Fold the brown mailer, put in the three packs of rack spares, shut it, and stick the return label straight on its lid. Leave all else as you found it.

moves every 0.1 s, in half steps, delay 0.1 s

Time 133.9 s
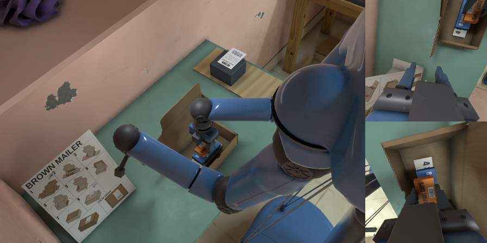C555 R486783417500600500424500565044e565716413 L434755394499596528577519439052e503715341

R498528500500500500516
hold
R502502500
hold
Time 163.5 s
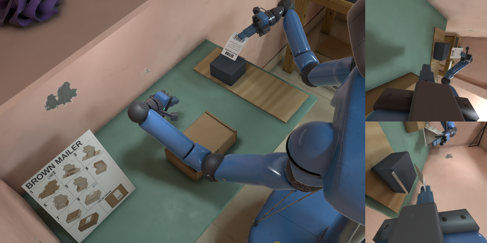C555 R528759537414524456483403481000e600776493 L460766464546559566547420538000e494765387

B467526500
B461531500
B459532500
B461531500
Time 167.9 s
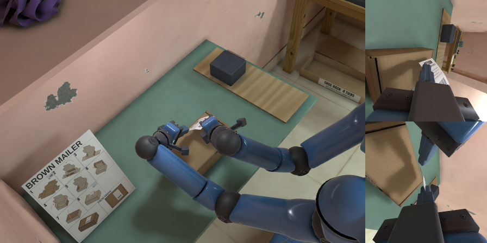C555 R487756427471560574453423544000e565772393 L469766429546559566547420538000e503765352

R501532496 L468504476500502500500
R509530491 L471510480
R518532483 L480518487
R520534483 L496524501
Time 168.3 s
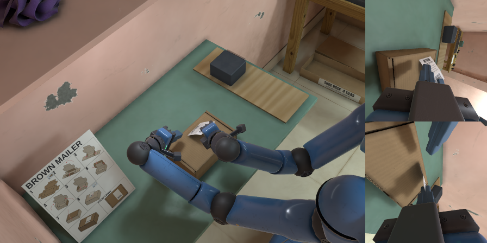C555 R487763427472560575454423544000e568775393 L463767424547559566548420537000e500763350

R516538486 L510524513500502500500
R510538488 L530524530
R507536493 L547530546
R505524495 L547530546
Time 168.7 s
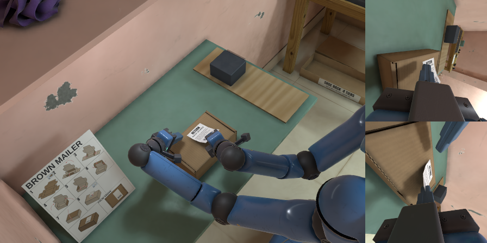C555 R491772423471560575454423544000e574779392 L464773427548559565548420537000e502765351

R504510497 L537526533
L521522519
R500498500500500500514 L507518507
R500498500 L502512502
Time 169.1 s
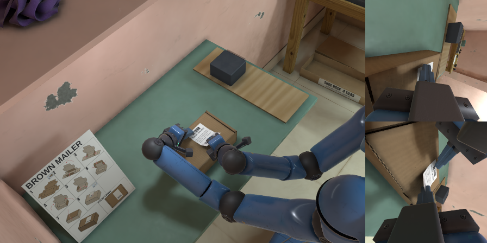C555 R492776422472560575454423544000e576780393 L472779435548559565548420537000e508768353

hold
hold
hold
R507500495
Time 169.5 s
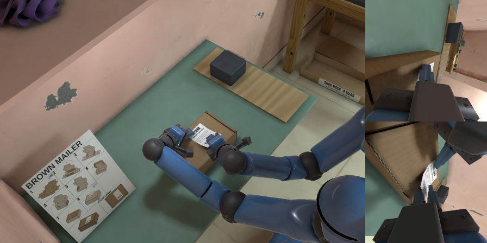C555 R492776422471560575454423544014e576780393 L472779435548558566548420536000e508769353

R517500490
R526498484
R534496483
R543496490
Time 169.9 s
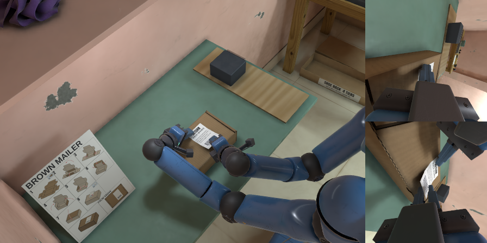C555 R495775420471560575454423544014e578782392 L472779435548558566548420536000e508769353

R552494499
R553488517500496498500 L502500502
R550482537500490498540 L504490499
R547470562500484500540 L531486492
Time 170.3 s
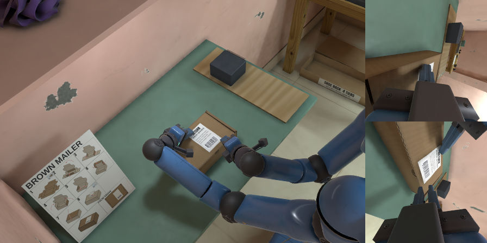C555 R506774420470560574453423544014e585786392 L472779435548558566548420536000e508769353

R543456579500480500540 L570488480
R537448588500478500540 L568498480
R527444591500478500532 L535510489
R518444586500478500500 L509518495
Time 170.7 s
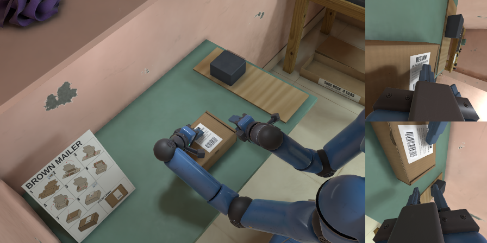C555 R514767433462561570448424538035e591789400 L482777432548559565548420537000e515775351

R515450579502480500500 L500518498
R513458565502484500500 L498504500500500500500
R511468549500488500500 L500488500
R506480529500494500500 L516484482
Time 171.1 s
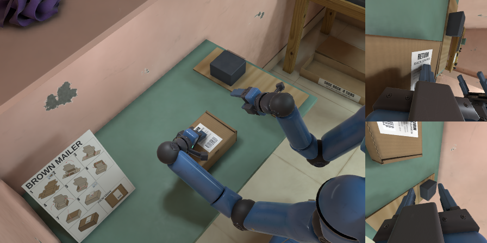C555 R519754453450561562442424528060e588788410 L485779431548559566548420537000e516777350

L539488458
L539498458
L523510479
L509518495
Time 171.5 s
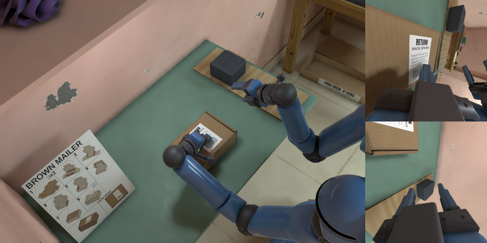C555 R520752457448561560441424526060e586787413 L490777425547559566548421537000e520781346

L502520502
L500514502
hold
hold
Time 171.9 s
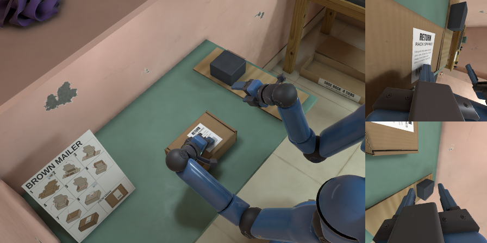C555 R520751457448561560441424526060e587787413 L492780424547559566548420536000e522782345

hold
hold
L496476499504496497500
L488442490509490495540
L475420467519482491540
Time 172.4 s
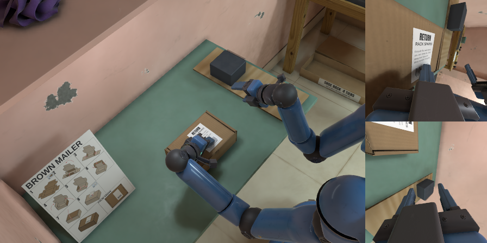C555 R520752457448561560441424526060e587787413 L491778424548557567546419536000e522782344

L464420443524478486540
L460430431524478486540
L460444431521482489540
L466460444511490492540
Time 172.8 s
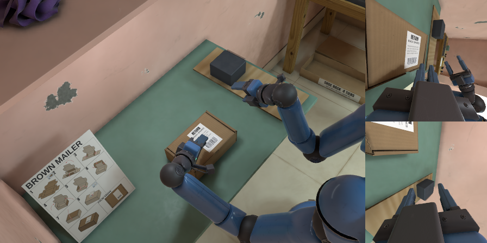C555 R520752457448561560441424526060e586787413 L485763415541544580536412530012e520783337

L476474461504498497527
L489486479
L497496492500500500500
hold
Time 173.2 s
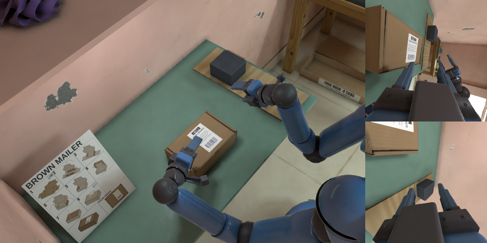C555 R520752457448561560441424526060e586787413 L479755404538536585531408525060e517783333

hold
hold
hold
hold
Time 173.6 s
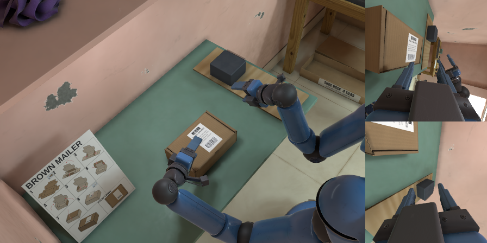C555 R520752457448561560441424526060e586787413 L479755404538536585530408525060e517783332

hold
hold
hold
hold
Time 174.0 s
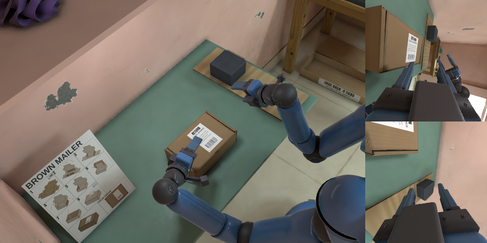C555 R520752457448561560441424526060e586787413 L479755404538536585531408525060e517783332

done
